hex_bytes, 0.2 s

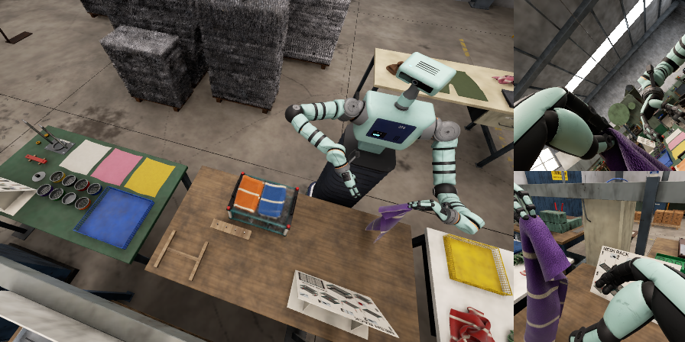R 493 862 451, 70 71 -9, -13 0 -99, 61, tips 13 3 105, 18 76 105, 3 76 105. L 660 792 336, -81 53 26, 51 85 -17, 1, tips 13 -31 104, 18 -44 106, 3 -45 106. Base. Camera 2125, 2 85 53, 100 -2 0

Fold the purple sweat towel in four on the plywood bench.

7FD8047FF8008008004068008008008008008008008008007FB802800800800800FFF8008008008008008008008008007F552F800
